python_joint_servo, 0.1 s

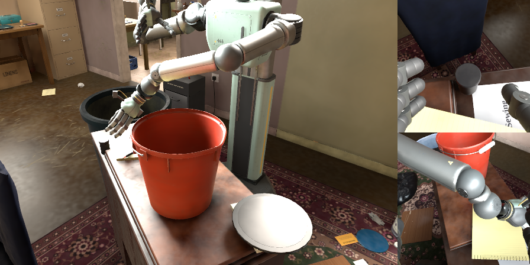R joints 31 63 27 144 -84 24 -159, 409 -204 420, 50 71 -50, 79 -61 -8, 126, tips 0 -75 145, 23 74 147, 0 74 147, -23 74 147. L joints 83 -5 -106 68 -35 -33 -153, 677 -209 90, 65 -36 -67, -55 -83 -8, 82, tips 0 51 145, 23 -49 147, 0 -49 147, -23 -49 147. Torso joints 704. Camera 1313 753 697, -68 -54 -50, -63 78 1
right.servo_j([0.534, 1.092, 0.472, 2.522, -1.462, 0.411, -2.772])
right.gripper.move(0.126)
right.move_thumb(0.000, -0.075, 0.145)
right.move_index(0.023, 0.074, 0.147)
right.move_middle(0.000, 0.074, 0.147)
right.move_ring(-0.023, 0.074, 0.147)
left.servo_j([1.442, -0.091, -1.849, 1.188, -0.606, -0.569, -2.679])
left.gripper.move(0.082)
left.move_thumb(0.000, 0.051, 0.145)
left.move_index(0.023, -0.049, 0.147)
left.move_middle(0.000, -0.049, 0.147)
left.move_ring(-0.023, -0.049, 0.147)
torso.move(0.704)

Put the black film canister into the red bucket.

left.servo_j([1.425, -0.131, -1.872, 1.101, -0.582, -0.513, -2.722])
left.gripper.move(0.067)
left.move_thumb(0.000, 0.044, 0.145)
left.move_index(0.023, -0.044, 0.147)
left.move_middle(0.000, -0.044, 0.147)
left.move_ring(-0.023, -0.044, 0.147)
